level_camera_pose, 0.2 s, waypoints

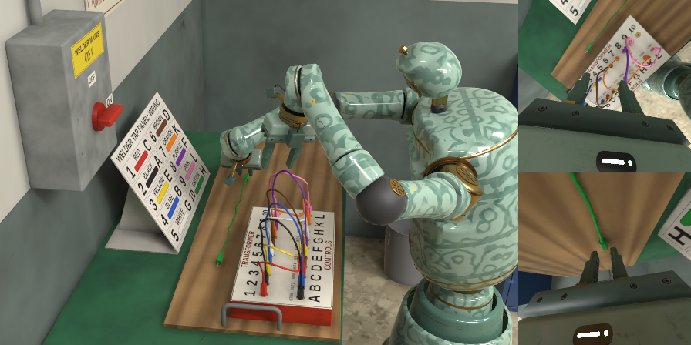R -31 941 1729, 10 77 64, -99 1 14, 22. L 49 694 1316, -24 96 16, 92 17 36, 52. Base. Camera 993, 0 48 88, 100 -1 0
R492735682510577564401501514022 L512673579476596516592517536052 B500500500

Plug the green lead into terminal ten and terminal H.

R493739685511572569401501514022
